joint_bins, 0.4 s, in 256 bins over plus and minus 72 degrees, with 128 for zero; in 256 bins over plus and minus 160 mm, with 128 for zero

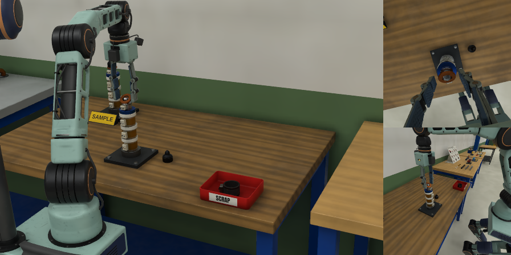R joints -25 26 -12 68 5 86 15, 544 162 238, 1 0 -100, -2 -100 0, 58. Torso joints 218. Base. Camera -905 -821 818, 82 42 -38, 44 -90 -4

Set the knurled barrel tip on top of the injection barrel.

130 129 130 124 127 132 119 107 128 128 128 128
